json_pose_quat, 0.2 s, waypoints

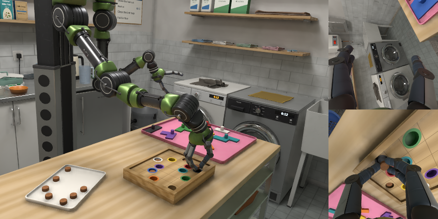R 704 -493 57, 0 1 -100, -91 -41 0, 11, tips 0 -14 145, 12 13 146, -12 15 146. L 519 271 194, 88 16 -44, -44 -8 -90, 126, tips 0 75 145, 12 -74 147, -12 -74 147. Base. Camera 685 -1443 548, -12 95 -29, 99 15 7
{"right": {"position": [0.704, -0.493, 0.057], "rotation": [0.002, -0.840, 0.543, 0.003], "gripper": 0.011, "thumb": [0.000, -0.014, 0.145], "index": [0.012, 0.013, 0.146], "middle": [-0.012, 0.015, 0.146]}, "left": {"position": [0.519, 0.271, 0.194], "rotation": [0.405, -0.652, 0.545, -0.339], "gripper": 0.126, "thumb": [0.000, 0.075, 0.145], "index": [0.012, -0.074, 0.147], "middle": [-0.012, -0.074, 0.147]}, "base": [0.000, 0.000, 0.000]}

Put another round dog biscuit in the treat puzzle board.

{"right": {"position": [0.708, -0.493, 0.051], "rotation": [0.003, -0.839, 0.543, 0.000], "gripper": 0.000, "thumb": [0.000, -0.009, 0.142], "index": [0.012, 0.007, 0.144], "middle": [-0.012, 0.009, 0.144]}}
